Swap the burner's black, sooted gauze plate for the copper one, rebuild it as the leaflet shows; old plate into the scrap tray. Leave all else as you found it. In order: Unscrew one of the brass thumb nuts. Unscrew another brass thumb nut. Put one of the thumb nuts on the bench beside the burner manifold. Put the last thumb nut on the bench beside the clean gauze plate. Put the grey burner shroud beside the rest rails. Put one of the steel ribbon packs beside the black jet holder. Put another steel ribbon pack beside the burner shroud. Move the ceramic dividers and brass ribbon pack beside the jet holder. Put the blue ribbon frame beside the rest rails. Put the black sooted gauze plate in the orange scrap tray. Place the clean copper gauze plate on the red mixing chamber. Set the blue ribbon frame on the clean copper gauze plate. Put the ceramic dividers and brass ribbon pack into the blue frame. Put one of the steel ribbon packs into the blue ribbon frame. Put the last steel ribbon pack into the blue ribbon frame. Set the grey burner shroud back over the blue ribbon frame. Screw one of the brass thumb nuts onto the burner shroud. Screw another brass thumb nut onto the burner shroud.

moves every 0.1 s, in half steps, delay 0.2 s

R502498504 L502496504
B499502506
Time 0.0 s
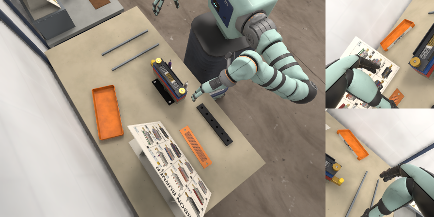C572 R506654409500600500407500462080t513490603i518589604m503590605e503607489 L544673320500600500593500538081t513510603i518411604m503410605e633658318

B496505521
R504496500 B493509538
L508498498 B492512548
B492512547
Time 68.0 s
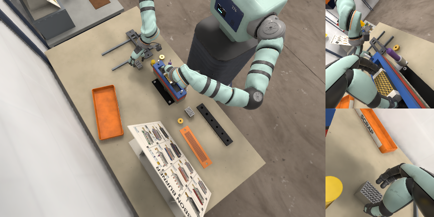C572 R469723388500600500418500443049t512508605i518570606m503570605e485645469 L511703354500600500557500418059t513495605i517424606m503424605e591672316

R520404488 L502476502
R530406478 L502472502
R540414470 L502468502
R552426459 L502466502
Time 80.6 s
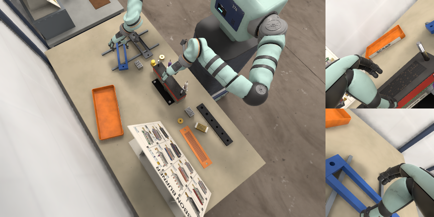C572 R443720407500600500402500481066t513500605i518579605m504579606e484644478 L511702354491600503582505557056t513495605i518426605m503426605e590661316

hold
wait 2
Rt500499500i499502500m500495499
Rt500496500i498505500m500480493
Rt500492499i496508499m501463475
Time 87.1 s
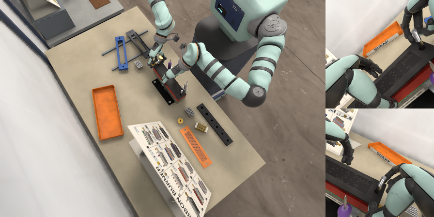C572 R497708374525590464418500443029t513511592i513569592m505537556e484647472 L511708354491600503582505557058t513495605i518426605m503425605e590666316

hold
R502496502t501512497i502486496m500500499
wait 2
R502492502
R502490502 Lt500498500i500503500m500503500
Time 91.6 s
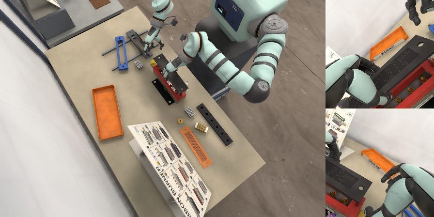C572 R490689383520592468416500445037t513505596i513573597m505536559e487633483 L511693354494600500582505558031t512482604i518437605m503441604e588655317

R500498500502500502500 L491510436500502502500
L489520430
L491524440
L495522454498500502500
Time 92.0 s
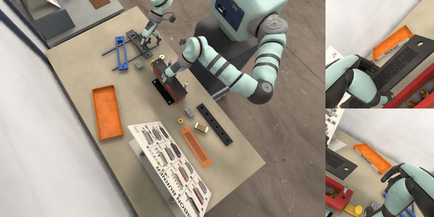C572 R488688386517594472415500447037t513505596i513573597m505536562e487632483 L509695343493600500582505557031t513483604i518437605m503441604e594659315

L498510476
R502496504
L502496502
hold
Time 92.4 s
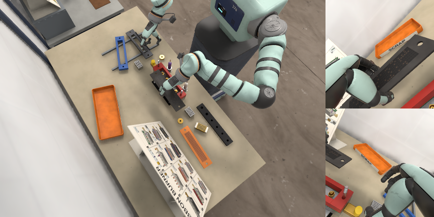C572 R489688386517594472415500447037t513505596i513573597m505536562e487632483 L507699334493600499582506557031t513483604i518437605m503441604e597662314

hold
hold
L502494504
hold
L502494504
L502494504
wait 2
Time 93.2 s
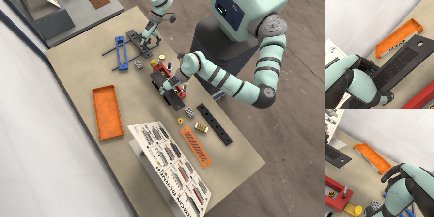C572 R488688386517594472415500447037t513505596i513573597m505536562e487632483 L507699335493600499582506557031t513483604i518437605m503441604e597662314

B502499496
B506496483
B512491466
B517487451
B520485441
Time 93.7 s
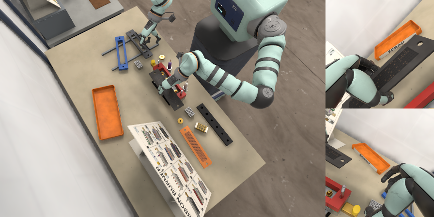C572 R485687390516595472413500450037t513505596i513573597m505536562e486632490 L502699338492600500584507554031t513483604i518437605m503441604e586662315

B522484438
B521484441
B517487450
B512491464
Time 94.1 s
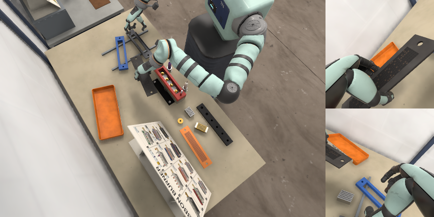C572 R464688414511594469406500466037t513505596i513573597m505536562e485632512 L472700360493600501592506538031t513483604i518437605m503441604e552662321

B506495481
hold
hold
hold
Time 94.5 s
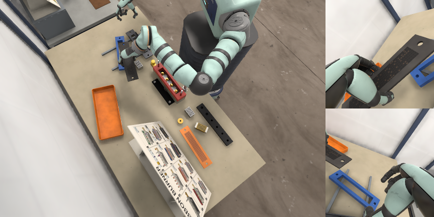C572 R457688428508594468403500475037t513505596i513573597m505536562e486631521 L460699373493600501595506530031t513483604i518437605m503441604e539661326

hold
hold
Lt501486497
hold
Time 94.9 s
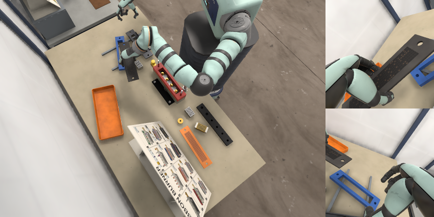C572 R458688427508595468403500475037t513505596i513573597m505536562e485632520 L460699372493600502595506530031t513483604i518437605m503441604e539662326

hold
hold
Le498478502
Le500454502
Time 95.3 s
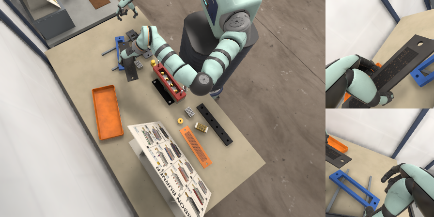C572 R458688427508594468403500475037t513505596i513573597m505536562e485631520 L460699372493600502595506530031t513482604i518437605m503441604e539662326

Le500450504
Le500460504
hold
hold
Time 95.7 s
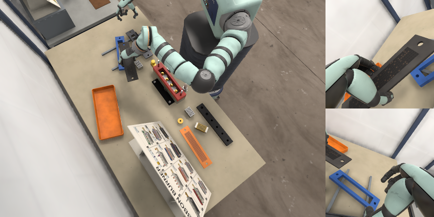C572 R458688427508594468403500475037t513505596i513573597m505536562e485631520 L460699372493600501595506530031t513482604i518437605m503441604e540652326

hold
L486508470
L469522436
L459530418500502502500
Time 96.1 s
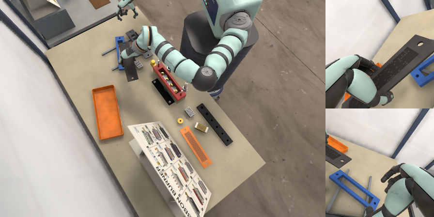C572 R458688427508594468403500475037t513505596i513573597m505536562e485631520 L460700372493600502595506530031t513482604i518437605m503441604e540652326

R502498500 L457532412
L457534410t501487498i499514497m501502500
L455534409
L455534409498500504500
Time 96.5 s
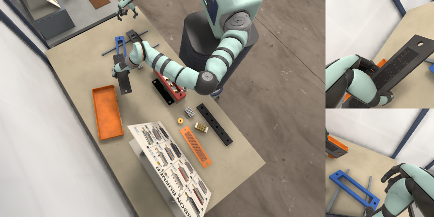C572 R458688427508594468403500475037t513505596i513573597m505536562e485632520 L451707353493600502596506529031t513482604i518437605m503441604e542658324

L457534410
L457536412498502504500
L457536414
L465532428
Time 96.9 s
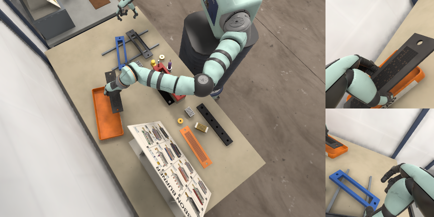C572 R458688427508594468403500475037t513505596i513573597m505536562e485631520 L440716333492600502596507528031t512483604i518438605m504441604e538665327

L475528446
L486514470
hold
hold
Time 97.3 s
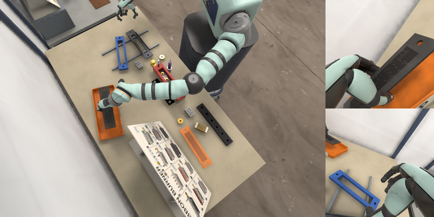C572 R458688427508595468403500475037t513505596i513573597m505536562e485631520 L433724319492600502596507528031t512483604i518438605m504441604e532671333

L504494502498500502500t503486498i499512498m500502499
hold
hold
hold
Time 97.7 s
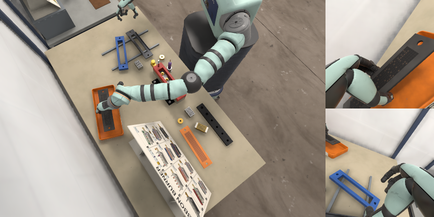C572 R458688427508594468403500475037t513505596i513573597m505536562e485631520 L433724318491600501596509528031t513483604i518438605m504441604e532671333

L504492504
R504496484502500502500t500498502i500502502 L502492504500502500500
R507496450506502504500 L502494504500504500500
R509500420510504504500t500499501 L502508502500504500500
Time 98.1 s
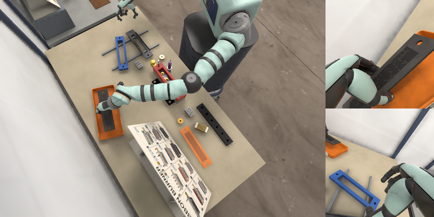C572 R458688427508595468403500475038t513505596i513574597m505536562e485631518 L432724318491600501596509527031t514483604i518437605m504441604e532671333

R509504404510504504500 L502530500
R509508398510504506500 L502536502
R509510398508504506500 L504524504
R511512402508504506500 L504510506t500493499i500507499m500501500
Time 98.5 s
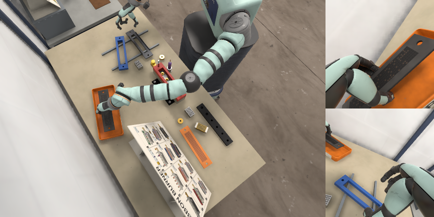C572 R459689409505597475403499477040t513503598i513575599m505536562e484630495 L432729318491600501596508525031t514483604i518437605m504441604e531675335

R511514404508504508500 Lt500499500i500501500m500501500
R509516408508504508500 Lt500501500i500499500m500499500
R507518416508504506500 Lt501502500i500499500m500498500
R505516442506502506500 Lt500502500i500499500m500497500
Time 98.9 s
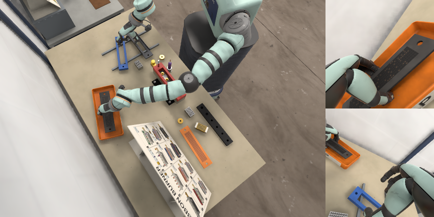C572 R460693387500599483402497480040t513503597i513575599m505536562e489634470 L432732318491600501596509525033t513484604i518436605m504441604e530676335

R504506476 Lt500503500i500499500m500497500
R502498498500500502500 Lt499511500i500492500m500489500
Lt499516500i499488500m500484500
Lt499517500i499489500m499484500
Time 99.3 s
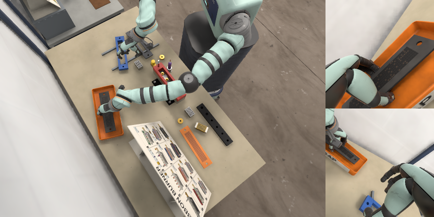C572 R461696377498599487402495481040t513503597i513575599m505536562e493637460 L432732318491600501596508525038t514485604i518433605m504437604e530676335

Lt499514500i500496500m499489500
L504490500i500501500m500499501
L504478502i500503500m500504501
L502460504t500497500e500478494
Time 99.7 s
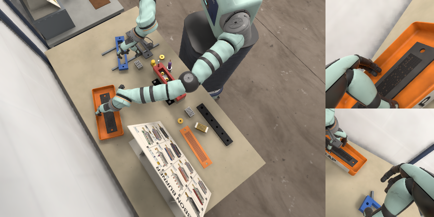C572 R461696377497599487402495481040t513503597i513575599m505536562e494637460 L432732318491600501596508525070t513502604i518422605m503419605e530676335

L504444504t500493500e500470492
L516438514506502500500i500505500m500504500e516470482
L536440536514504500500t500493500m500505500
L553446553520504500500t500497500i500501500m500500499
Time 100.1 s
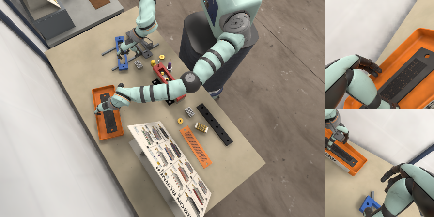C572 R461696377497599487402495481040t513503597i513575599m505536562e493637460 L432723318491600502596508525064t513500604i517424605m503424606e533669331

L563448563524504500500t500491500i500504500m500502499
L567448569524506498500t500497500i500501500m500501500
L567448571524506498500t500493500i500505500m500503500
L567450571526506498500t500501500i500499500m500501500
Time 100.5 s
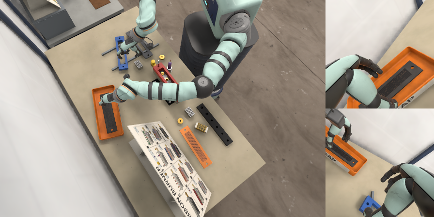C572 R461696377497599487402495481040t513503597i513575599m505536562e493637460 L444712330490598516597506524053t513493604i517429605m503427605e546662322

L569450573526506498500
L565456569524506496500
L559466563524506496500
L543476546520504498500
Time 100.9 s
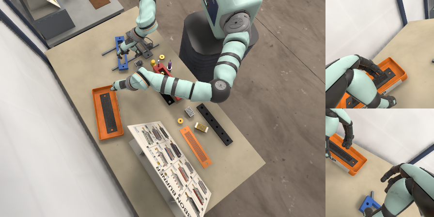C572 R461696377497599487402495481040t513503597i513575599m505536562e493637460 L458702345491594533598502521051t512492604i517429605m504429605e558657316

L522488524
hold
hold
hold
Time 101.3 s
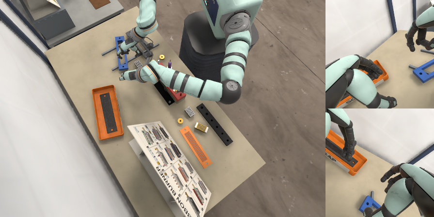C572 R461696377497599487402495481040t513503597i513575599m505536562e493637460 L465698353493590543598499519052t512493604i517429605m504429605e562655315

hold
hold
R502494506 L502496504
hold
hold
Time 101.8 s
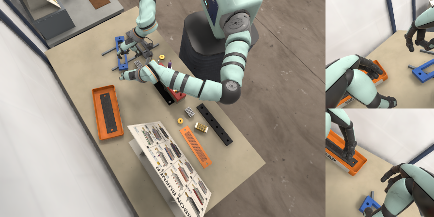C572 R461696377497599487402495481040t513503597i513575599m505536562e493637460 L465698353493590543598498518052t512493604i517429605m504429605e562655315

hold
hold
B499506503
B496515510
B493526517
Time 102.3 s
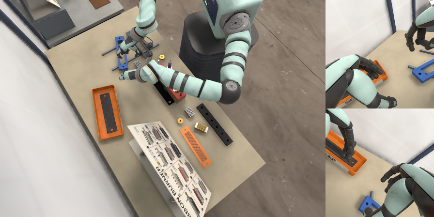C572 R461696377497599487402495481040t513503597i513575599m505536562e494637459 L465698353493590543598498519052t512493604i517429605m504429605e563655314

B490536524
B487545529
R506498494 B485552534
B483557538
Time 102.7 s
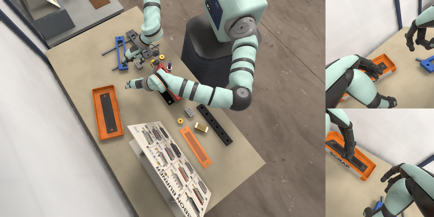C572 R472696359498599487403495475040t513503597i513575599m505536562e501637440 L478698335491590542597498524052t512493604i517429605m504429605e580655300

L502496502 B482561540
B481563542
B481563542
B482561540
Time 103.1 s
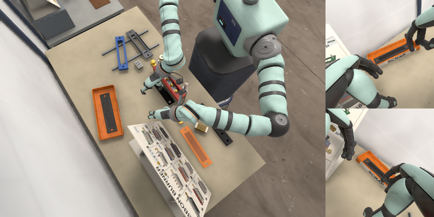C572 R497696323500599487407495464040t513503597i513575599m505536562e518637406 L506698300486590541594498535052t512493604i517429605m504429605e613655277

L500494506500500500500 B483556537
B485550534
B487543529
B490535523
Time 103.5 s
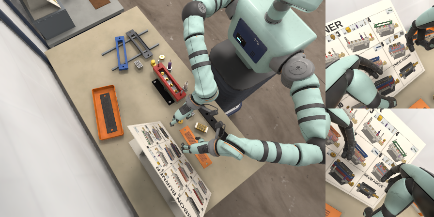C572 R528696290501599487412495454040t513503597i513575599m505536562e536637377 L539698269481590540589498546052t512493604i517429605m504429605e646655259

B493525516
B497514509
hold
hold
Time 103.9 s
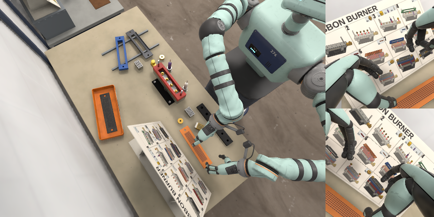C572 R546696274502599487415495448040t513503597i513575599m505536562e546637365 L558698254478590539586498552052t512493604i517429605m504429605e661655252

hold
hold
hold
hold
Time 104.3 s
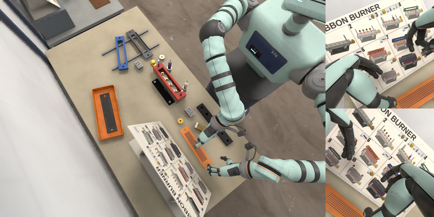C572 R545696275502599487415495448040t513503597i513575599m505536562e547637364 L557698254479590538585498552052t512493604i517429605m504429605e662655252

hold
hold
hold
hold
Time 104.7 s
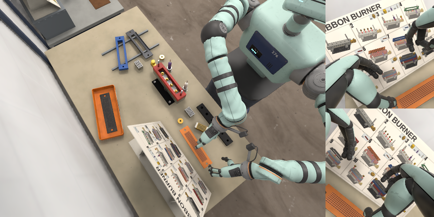C572 R546696274502599487415495448040t513503597i513575599m505536562e547637364 L558698254479590538585498552052t512493604i517429605m504429605e662655252

Ri500501500
Rt500497503i501504503m500500509
Rt500492506i502509506m499510528
Rt501489505i504510505m498535539
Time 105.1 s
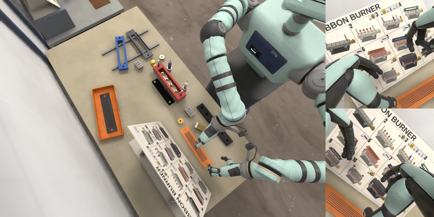C572 R545696274502599487415495448040t513503598i513576599m505536562e547637364 L558698254479590538585498552052t512493604i517429605m504429605e662655252

Rt502490502i504507502m499546531
Rt500494500i503504500m499542515
Rt499497500m500524503
Rm500511500
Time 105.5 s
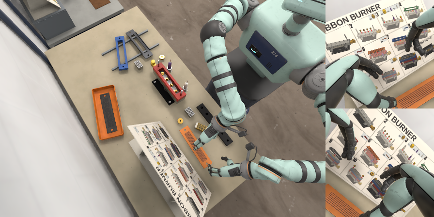C572 R545696274502599487415495448076t514491603i517588604m504573604e547637364 L558698254479590538585498552052t512493604i517429605m504429605e662655252

hold
hold
Li500499500
Lt500503501i499496501m500506498
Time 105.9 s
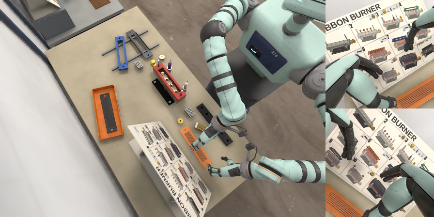C572 R545696274502599487415495448080t513489603i518589604m503589605e547637364 L558698254479590538585498552052t512493604i517429605m504429605e662655252

Lt500509501i498490501m500519490
Lt500512500i496489500m501532472
Lt500513498i496490498m502527466
Lt500510498i497492497m501514473
Li499495498
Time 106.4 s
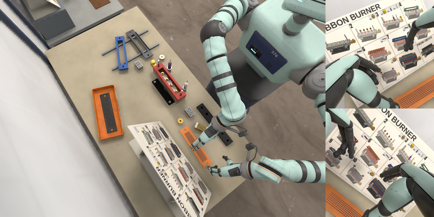C572 R545696274502599487415495448080t513489603i518589604m503589605e547637364 L558698254479590538585498552054t512505604i514416606m504460579e662655252

Lm500502494
Lm500500495
hold
hold
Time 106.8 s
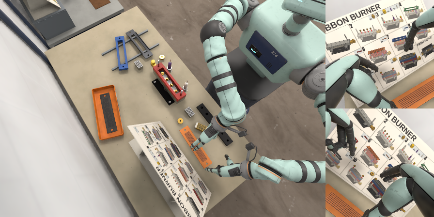C572 R545696274502599487415495448080t513489603i518589604m503589605e547637364 L558698254479590538585498552061t512511603i513411604m505464564e662655252

hold
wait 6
R500536504t500507501i500493501m500497500 L500536504t501497501i500506501
R498576506t500509501i500491501m500492500 L498576504t501492501i500513495
R496596506t500508501i500492501m500488500 L496598504t500489498i500516490
